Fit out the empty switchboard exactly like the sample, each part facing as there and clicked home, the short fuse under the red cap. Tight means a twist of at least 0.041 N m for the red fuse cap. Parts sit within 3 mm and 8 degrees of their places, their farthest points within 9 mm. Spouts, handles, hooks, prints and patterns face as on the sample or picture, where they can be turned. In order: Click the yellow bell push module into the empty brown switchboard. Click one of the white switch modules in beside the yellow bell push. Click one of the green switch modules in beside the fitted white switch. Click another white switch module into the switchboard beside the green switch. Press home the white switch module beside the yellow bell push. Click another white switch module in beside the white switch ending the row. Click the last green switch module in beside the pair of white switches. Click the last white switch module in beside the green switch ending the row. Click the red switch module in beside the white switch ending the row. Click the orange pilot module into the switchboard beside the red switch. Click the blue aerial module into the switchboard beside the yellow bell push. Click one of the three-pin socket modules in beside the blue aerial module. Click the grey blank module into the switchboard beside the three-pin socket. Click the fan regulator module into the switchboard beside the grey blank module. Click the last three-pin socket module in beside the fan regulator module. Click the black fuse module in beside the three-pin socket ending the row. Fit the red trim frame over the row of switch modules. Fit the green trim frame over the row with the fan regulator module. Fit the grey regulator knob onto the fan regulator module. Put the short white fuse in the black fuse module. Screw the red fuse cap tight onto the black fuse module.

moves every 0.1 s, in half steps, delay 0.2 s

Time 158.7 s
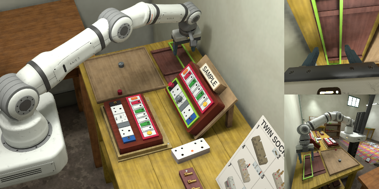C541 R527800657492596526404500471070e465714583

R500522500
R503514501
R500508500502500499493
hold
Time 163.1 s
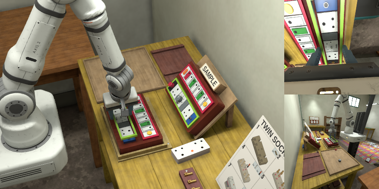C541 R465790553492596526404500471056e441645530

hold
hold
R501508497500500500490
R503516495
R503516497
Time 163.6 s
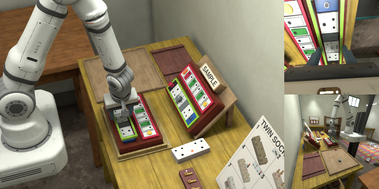C541 R465791553492596526404500471056e442646531

R502510499
R500510500
R498514501
R500520500
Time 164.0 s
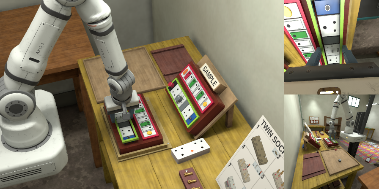C541 R466794553492596526404500471056e445648531

R501522502
R501520502
R501520502
R501522504
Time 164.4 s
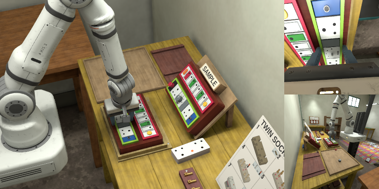C541 R465797553492596526404500471056e448650532

hold
hold
R501512502
R502504499
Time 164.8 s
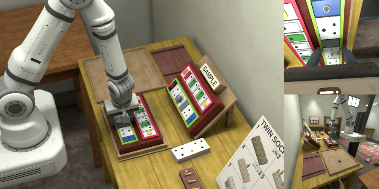C541 R465797553492596527404500471056e448650532

R502500499
R502496499
hold
hold
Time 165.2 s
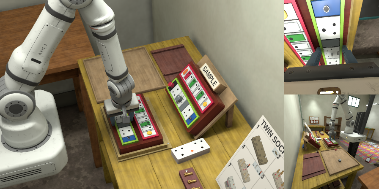C541 R465797553492596527404500471056e448650531

hold
hold
R502500499499500498510
R502500499499500498508
hold
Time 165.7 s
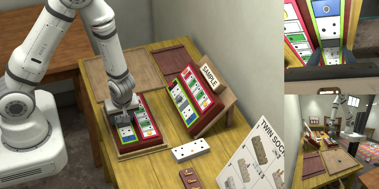C541 R465797553491596527404499471056e448650531

hold
R498498501
R498488501
R498478501
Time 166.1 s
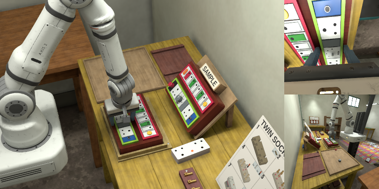C541 R466797553492596527404500471064e448650531

R499470504
R497468518498500501474
R497478554496500499500
R495490592493500498500
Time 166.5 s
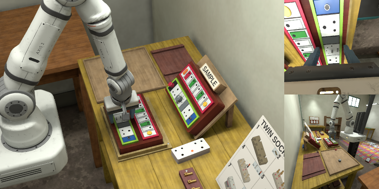C541 R465793553492596526404500471064e444647531

R492500625491500497500
R489500640489500497500
R489498647489500497500
R490498650489500497500
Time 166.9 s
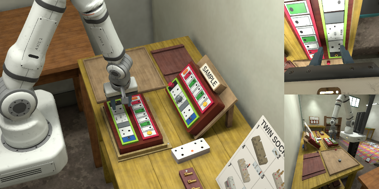C541 R465790569493597522404500471041e438646541

R492498650489500497500
R490498650489500497500
R490498649490502495500
R492502648490502495500
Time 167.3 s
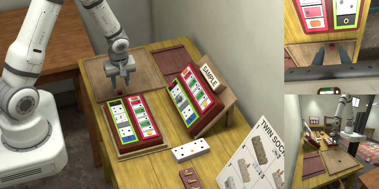C541 R463790598495599513405499470038e434650559

R492508648491500497500
R492518644489500497500
R492536625491500497500
R494552597493500498500
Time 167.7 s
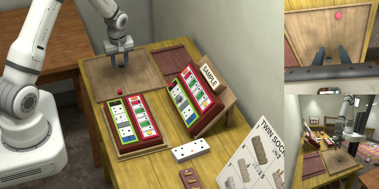C541 R462791628498600505404500471038e430659576

R497548556497500499500
R499532523
R499512504
R500504500
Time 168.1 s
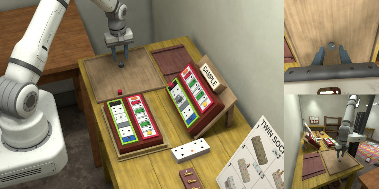C541 R461800648499600499404499470038e430674590

hold
hold
hold
hold
R499510498
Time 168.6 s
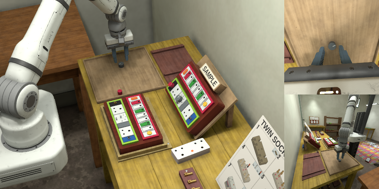C541 R461801649500600500404500471038e430675591

R497520499
R497526499
R498522501
R500514500
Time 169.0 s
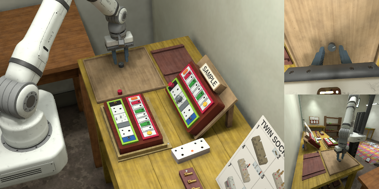C541 R460804649499600500404500471038e431676592

R500508500500500500462
hold
hold
hold
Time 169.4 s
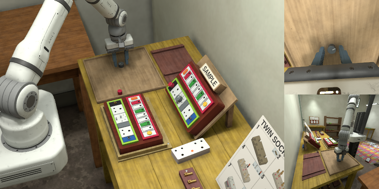C541 R460807649499600500404499471038e431678593

hold
hold
R500498500
R500486500
R500470500
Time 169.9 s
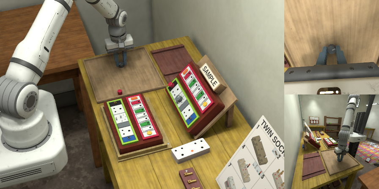C541 R460807649499600500404499471022e431679593

R499440498
R499418492500494500500
R500420468500474500500
R503442440500452500500
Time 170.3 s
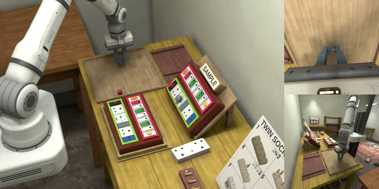C541 R460801649499600500404500471022e430675591

R506472410500426500500
R507490393500410500500
R505500380497400499500
R507500380497398499500
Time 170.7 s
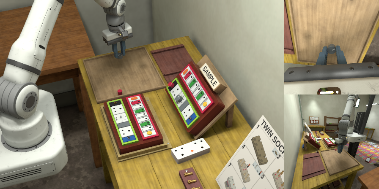C541 R461789639500600501417500444022e428663581

R507500380500398500500
R507500380500398500500
R506500378500398500500
R505500380497396499500
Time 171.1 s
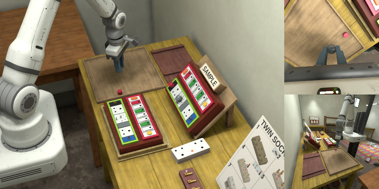C541 R462789615500600500472500404022e429654569

R507500380497398499500
R507500380497398499500
R507500380500398500500
R507502380500398500500
